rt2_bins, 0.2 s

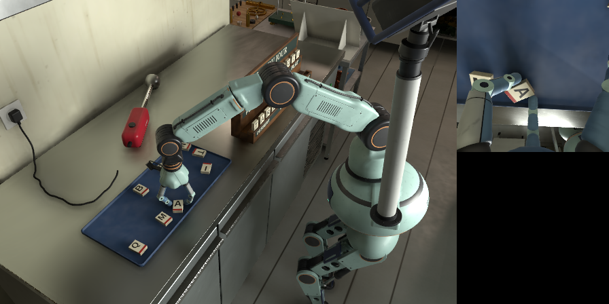R 547 290 20, 0 -1 -100, -61 -79 1, 101, tips 0 -31 147, 98 57 126, -28 16 146. Base. Camera 122 1044 971, 23 -71 -66, -95 -30 -1

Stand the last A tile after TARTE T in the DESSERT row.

0 128 128 128 128 128 128 77 128 131 128 128 128 128 130 126 128 128 128 128
